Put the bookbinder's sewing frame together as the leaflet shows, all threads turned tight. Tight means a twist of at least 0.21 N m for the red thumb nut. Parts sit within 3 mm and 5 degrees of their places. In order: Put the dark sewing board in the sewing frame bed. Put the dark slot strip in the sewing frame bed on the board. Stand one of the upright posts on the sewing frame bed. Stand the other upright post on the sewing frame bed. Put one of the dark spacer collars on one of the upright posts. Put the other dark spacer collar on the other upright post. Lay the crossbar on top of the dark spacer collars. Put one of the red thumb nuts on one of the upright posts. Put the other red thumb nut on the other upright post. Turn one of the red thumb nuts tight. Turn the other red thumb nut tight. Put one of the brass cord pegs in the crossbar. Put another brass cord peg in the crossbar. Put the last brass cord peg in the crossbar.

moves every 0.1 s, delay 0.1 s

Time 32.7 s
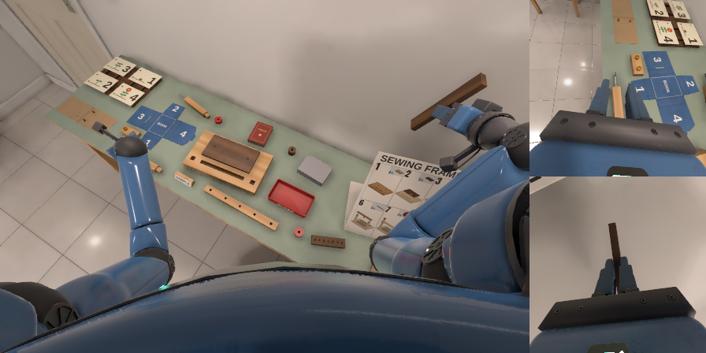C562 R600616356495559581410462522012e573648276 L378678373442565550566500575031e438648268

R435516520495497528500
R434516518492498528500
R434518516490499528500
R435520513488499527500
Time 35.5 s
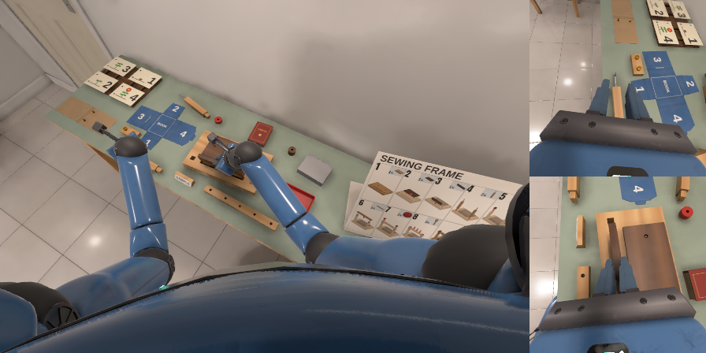C562 R460690362448578535540486590012e538648277 L378678373443565550566500575031e438648268

R500509499
R500507500
R498503499
R496501498
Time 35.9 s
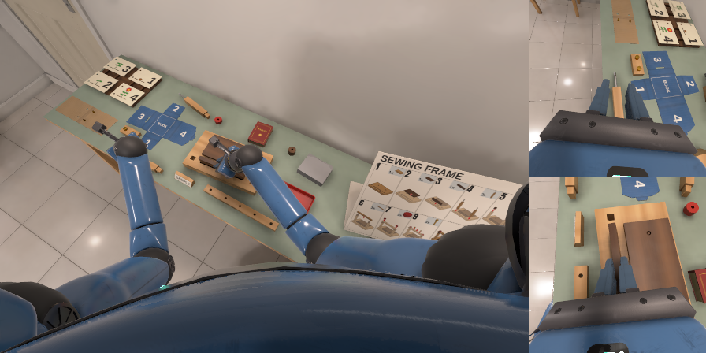C562 R460693362447577535540486590012e538649277 L378678373443565550566500575031e438648268

R498501499497500502500
R500501501495500504500
R502502502493500505500
R502503502492500505500
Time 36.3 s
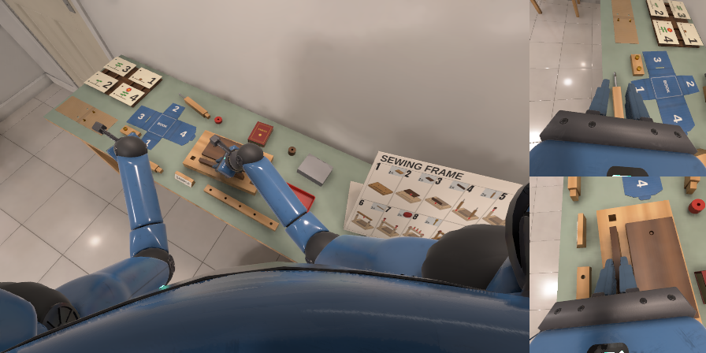C562 R459693362444577530541494591012e538648278 L378678373443565550566500575031e438648268

R502504502495500503500
R501504501
R500506500
R500507500
